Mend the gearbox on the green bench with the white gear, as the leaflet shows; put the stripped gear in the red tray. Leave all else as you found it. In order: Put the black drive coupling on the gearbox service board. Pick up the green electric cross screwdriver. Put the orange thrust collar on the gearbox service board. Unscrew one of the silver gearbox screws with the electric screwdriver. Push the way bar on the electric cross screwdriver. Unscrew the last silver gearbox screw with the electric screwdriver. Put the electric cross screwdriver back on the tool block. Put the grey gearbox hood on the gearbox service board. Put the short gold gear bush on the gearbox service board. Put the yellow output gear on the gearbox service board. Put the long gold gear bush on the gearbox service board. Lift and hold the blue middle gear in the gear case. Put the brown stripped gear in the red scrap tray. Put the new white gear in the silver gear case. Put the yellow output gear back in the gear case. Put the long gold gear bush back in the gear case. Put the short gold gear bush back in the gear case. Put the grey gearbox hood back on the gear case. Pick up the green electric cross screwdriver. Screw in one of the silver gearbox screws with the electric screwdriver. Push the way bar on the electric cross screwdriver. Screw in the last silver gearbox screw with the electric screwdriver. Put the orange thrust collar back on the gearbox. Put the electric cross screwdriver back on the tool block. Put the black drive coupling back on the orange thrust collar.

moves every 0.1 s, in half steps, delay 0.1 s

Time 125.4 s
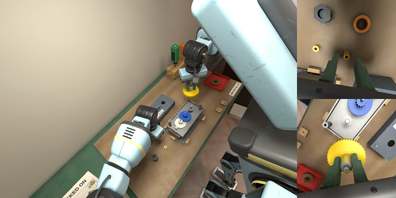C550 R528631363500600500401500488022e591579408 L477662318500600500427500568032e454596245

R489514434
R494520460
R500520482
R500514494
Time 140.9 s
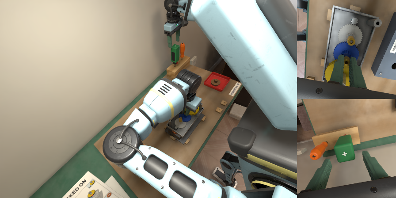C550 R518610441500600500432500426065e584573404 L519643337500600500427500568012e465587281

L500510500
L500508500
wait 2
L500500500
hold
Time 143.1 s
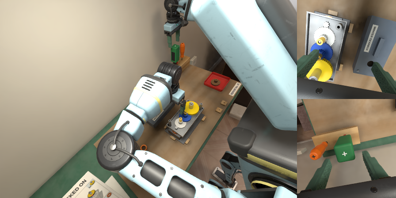C550 R518610441500600500432500426065e584573404 L501636344500600500426500567109e463584277

L413514535
L422518533
L439522525
L462522515
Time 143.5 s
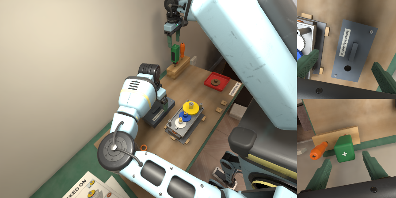C550 R518610441500600500432500426065e584573404 L483640352500600500426501567109e463586277

L484518506
hold
L500502500
hold
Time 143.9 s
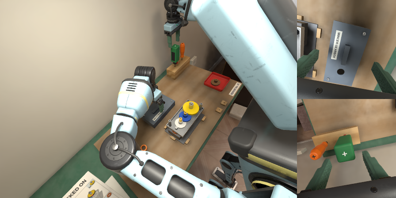C550 R518610441500600500432500426065e584573404 L479643353500600500426500567109e463588277

hold
L505512506
L509524513
L515534519
L515538519
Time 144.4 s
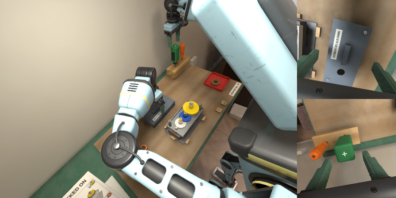C550 R518610441500600500432500426065e584573404 L480645354500600500426500567109e464589279

L516540518
L515540516
L511544512e508516512
L507546507
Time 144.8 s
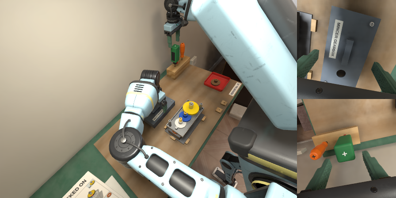C550 R518610441500600500432500426065e584573404 L484654358500600500426500567109e467594283

L503544503
L501544501
L500540500
L500532500
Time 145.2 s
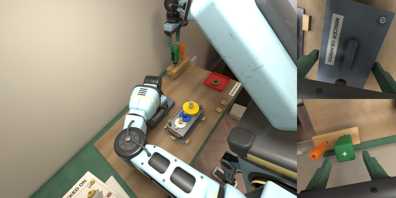C550 R518610441500600500432500426065e584573404 L485664359500600500426500567109e468598284

L500518500
hold
hold
L499500499500502500492
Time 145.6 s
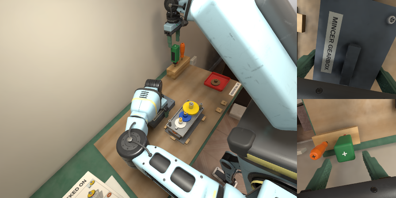C550 R518610441500600500432500426065e584573404 L485668359500600500426500567109e469601285

hold
L500500500
L501500501500498500495
hold
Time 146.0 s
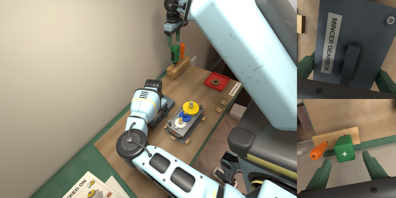C550 R518610441500600500432500426065e584573404 L485668359500600500427500568101e469601284

L500500500
L500500500500500500490
L500500500500500500490
L500498500500500500490
